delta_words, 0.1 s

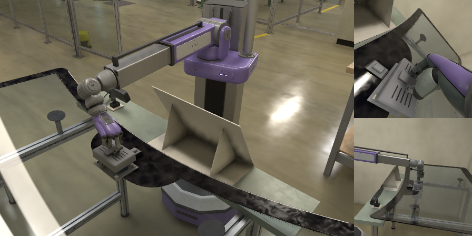R -224 682 888, -6 100 -7, 72 -1 -69, 20, tips 15 27 122, 24 62 123, 7 62 123, -8 29 64, -17 31 56. Base. Camera 808, 0 53 85, 100 -1 0

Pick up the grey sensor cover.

R right 1 down 3 away 1 cw 1 close 15t503527489i497485496m499484493r499500498l500499501 B500500500
